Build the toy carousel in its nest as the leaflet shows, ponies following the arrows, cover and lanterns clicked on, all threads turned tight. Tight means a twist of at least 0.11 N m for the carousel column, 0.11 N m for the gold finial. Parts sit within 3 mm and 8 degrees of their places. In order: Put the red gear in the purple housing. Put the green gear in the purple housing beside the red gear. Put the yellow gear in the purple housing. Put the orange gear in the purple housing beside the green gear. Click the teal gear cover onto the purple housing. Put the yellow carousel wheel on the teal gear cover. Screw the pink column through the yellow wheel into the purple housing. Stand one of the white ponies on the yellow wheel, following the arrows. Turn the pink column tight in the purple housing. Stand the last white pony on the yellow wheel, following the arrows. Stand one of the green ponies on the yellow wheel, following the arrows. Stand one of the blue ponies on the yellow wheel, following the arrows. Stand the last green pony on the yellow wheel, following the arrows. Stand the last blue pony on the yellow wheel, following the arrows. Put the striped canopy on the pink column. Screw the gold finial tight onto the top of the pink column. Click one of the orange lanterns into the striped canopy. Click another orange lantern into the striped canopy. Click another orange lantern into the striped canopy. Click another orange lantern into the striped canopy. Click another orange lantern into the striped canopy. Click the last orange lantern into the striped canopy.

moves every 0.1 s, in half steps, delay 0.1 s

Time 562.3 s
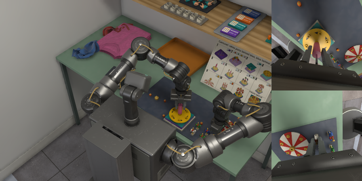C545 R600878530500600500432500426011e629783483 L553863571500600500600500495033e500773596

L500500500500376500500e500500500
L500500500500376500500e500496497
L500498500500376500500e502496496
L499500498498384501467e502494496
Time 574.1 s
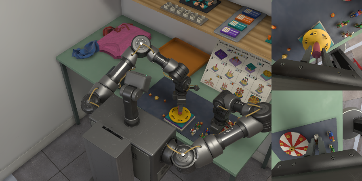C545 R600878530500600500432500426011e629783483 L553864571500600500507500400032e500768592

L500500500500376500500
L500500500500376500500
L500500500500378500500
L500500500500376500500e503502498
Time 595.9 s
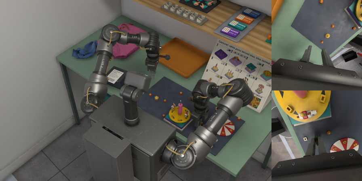C545 R576878551500600500568500574011e608772510 L517852628500600500474500403034e460763611

R501464527500516500500
R502458554502536499500e471478515
R505452588500566500500
R505450610499590498500
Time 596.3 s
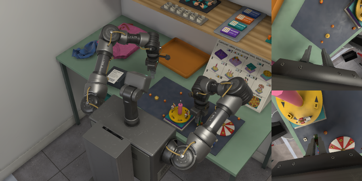C545 R577872556500600500575500566011e605769511 L517852628500600500474500403034e460763611

R505452616500610500500
R501456608502618499500
R500464591502622499500
R492470570500620497500
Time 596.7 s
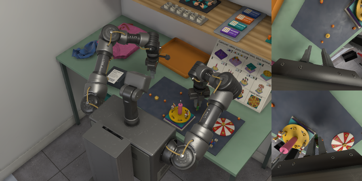C545 R578863577499600500600501504011e595771520 L517852628500600500474500403034e460763611

R468482538499620498500e459512529
R443488512500620500500e468494518
R423494492500618500500e477492510
R412500482500616500500e483504511
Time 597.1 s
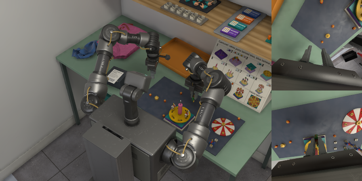C545 R572858586500600500572500430011e586773527 L517852628500600500474500403034e460763611

R421510481500612500500e483504511
R440522486500606500500e482502509
R465526492500582500500e489508509
R486522496498556501500e498516507
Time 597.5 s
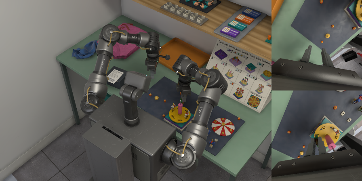C545 R557860583500600500505500400011e583773529 L517852628500600500474500403034e460763611

R496514498498528501500
hold
hold
R500498500
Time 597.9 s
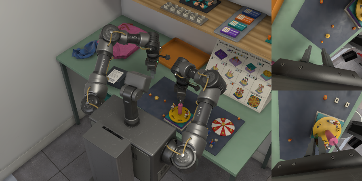C545 R556863582500600499479499402011e582776530 L517852628500600500474500403034e460763611

hold
hold
R502500499500502500500
hold
hold
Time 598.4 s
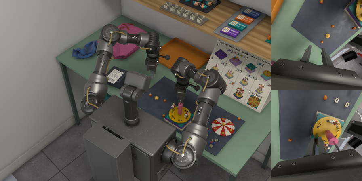C545 R556863582500600500479500402011e583775530 L517852628500600500474500403034e460763611

hold
R500508500
R500516500
R500522500
R500518500
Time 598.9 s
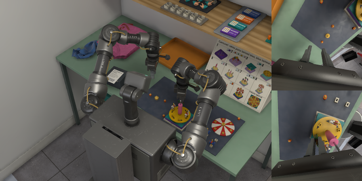C545 R556864582500600499479499402011e583776530 L517852628500600500474500403034e460763611

R500512500
hold
hold
hold
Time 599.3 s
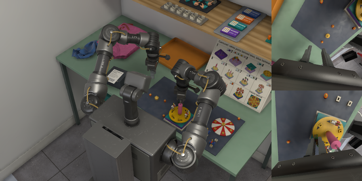C545 R556867582500600500479500402011e583778531 L517852628500600500474500403034e460763611

R500500500500500500510
R500500500500500500509
hold
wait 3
R500490500
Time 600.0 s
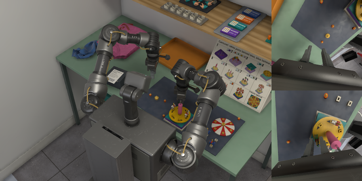C545 R556867583500600500479500402020e583778531 L517852628500600500474500403034e460763611

R502476499
R503452498
R505434493e497446480
R512420483502502499500e502428468
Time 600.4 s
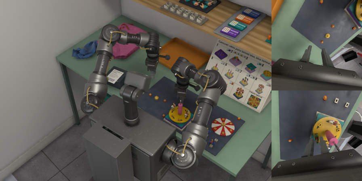C545 R556861582500600500479500402020e583776530 L517852628500600500474500403034e460763611

R524422466500504500500e519432457
R541448445500508500500e550454448
R556482428498514501508e572480443
R567522414500522500500
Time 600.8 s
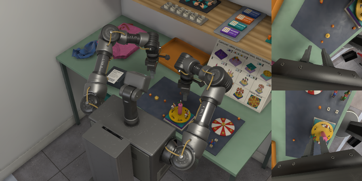C545 R561849575500600500475500403020e587764522 L517852628500600500474500403034e460763611

R571546409500528500500
R569560407500534500500
R566562410498536501500
R561560416498538501500e573538440
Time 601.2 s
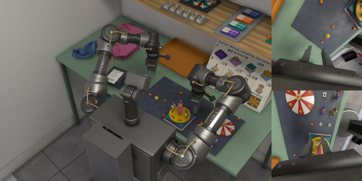C545 R575857558500600501457501410028e605767510 L517852628500600500474500403034e460763611

R556552425498536501500
R544542440499530498500
R534532453499524498500
R524522469499516498500
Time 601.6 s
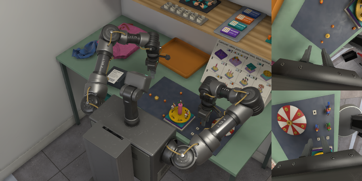C545 R585867544500600500438500422028e618774499 L517852628500600500474500403034e460763611

R515514480500510500500
R507506489
R502502496500502500500
hold
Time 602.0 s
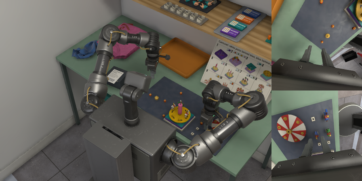C545 R588870540500600500433500426028e621777495 L517852628500600500474500403034e460763611

hold
hold
hold
R502508499
R503516500
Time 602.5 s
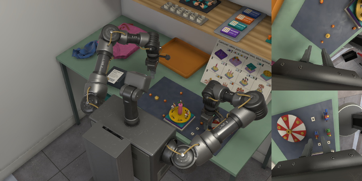C545 R588870540500600500433500426028e621777495 L517852628500600500474500403034e460763611

R503530500
R501536502
R500534500
R499522498
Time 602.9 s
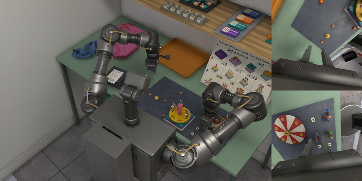C545 R588875540500600500433500426028e622781496 L517852628500600500474500403034e460763611

R499510498
hold
R500500500
R500500500500500500479
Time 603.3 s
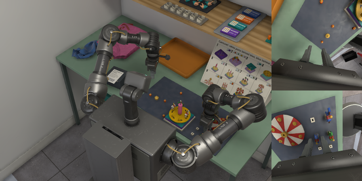C545 R588877540500600500433500426028e622783497 L517852628500600500474500403034e460763611

hold
hold
hold
hold
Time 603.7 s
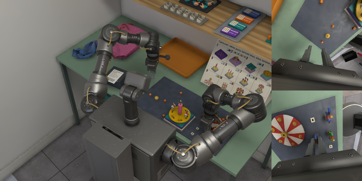C545 R588878540500600500433500426011e622783497 L517852628500600500474500403034e460763611

hold
hold
R500500500500500500504
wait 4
R500488500
R497474505500498500500
R485454520500490500500
R472440539500478500500e467454526
R457424562500458500500e447440542
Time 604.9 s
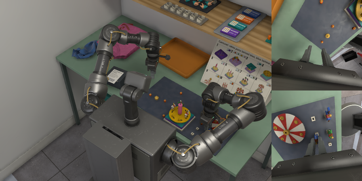C545 R587873542500600500434500425011e621780497 L517852628500600500474500403034e460763611

R445416579500440500500e431434552
R438410587500416500500e418432557
R437410588500398500500e410432553
R443416583500384500500e408434545
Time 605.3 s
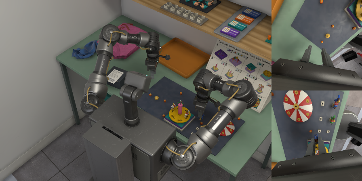C545 R578858555500600500467500406011e609768507 L517852628500600500474500403034e460763611

R448426574501380502500e410442538
R459440561501376502500e421450526
R467460546501374502500e432462520
R479494532500374500500e451478516
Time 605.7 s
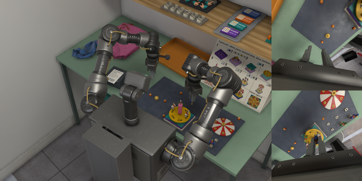C545 R568844569500600499534500406011e591756514 L517852628500600500474500403034e460763611

R488526520502376499500e468494515
R495562509503380500500e486514518
R498584504501390502500
R500588500501406502500
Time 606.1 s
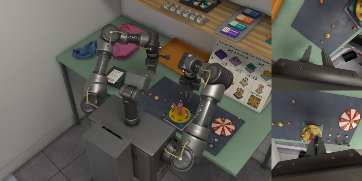C545 R564846575501600500596499471011e584754518 L517852628500600500474500403034e460763611

R500576500500426500500
R499552498500450500500
R499532498500468500500
R502514499500484500500
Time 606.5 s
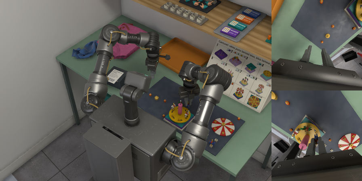C545 R564861575500600500597500524011e583760522 L517852628500600500474500403034e460763611

hold
R500500500
hold
hold
hold
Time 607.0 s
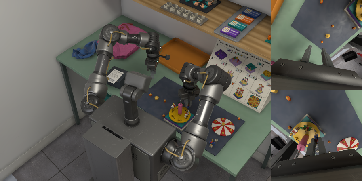C545 R564863575500600500595500530011e583761523 L517852628500600500474500403034e460763611

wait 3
R500508500
R498516501501498502500
R498522501
R500518500
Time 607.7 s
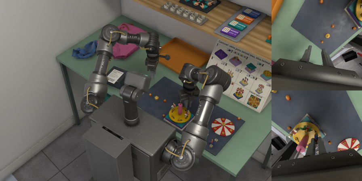C545 R564865575500600500595500531011e584762523 L517852628500600500474500403034e460763611

R502512499
hold
hold
hold
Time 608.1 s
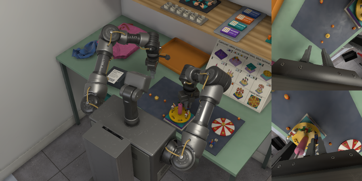C545 R564867575499600500595501531011e584764524 L517852628500600500474500403034e460763611

R500500500499500498510
R500500500499500498509
hold
hold
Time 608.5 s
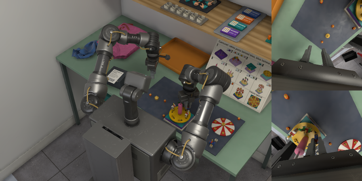C545 R564867575500600499595500531011e584764524 L517852628500600500474500403034e460763611

hold
hold
hold
hold
hold
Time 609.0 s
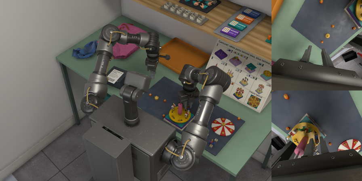C545 R564867575500600499595500531020e584764524 L517852628500600500474500403034e460763611

hold
R499490498
R500478497
R502458493
R508448484
R513454464503494500500
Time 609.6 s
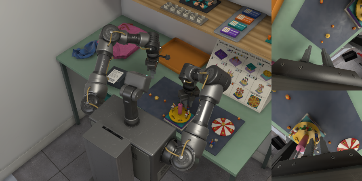C545 R564863574500600499595500531020e584761522 L517852628500600500474500403034e460763611

R521474443500488500508
R530502418500482500500e544472450
R536524403498476501500e558486447
R540536392500468500500e578508444
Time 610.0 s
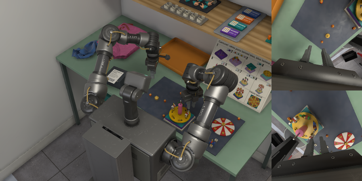C545 R568858565500600500593500538024e590755514 L517852628500600500474500403034e460763611

R540540392500464500500e582522443
R536538400500462500500e580534447
R532532414498462501500e567532452
R526526429498466501500e550526460
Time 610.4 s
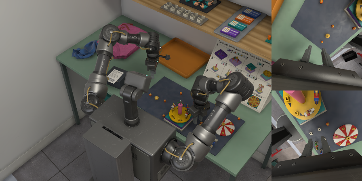C545 R575865544500600501582499557028e604758503 L517852628500600500474500403034e460763611

R521520446499474498500e538522468
R513514462499482498500e531526478
R508508478500488500500e523522484
R504504489e512512493
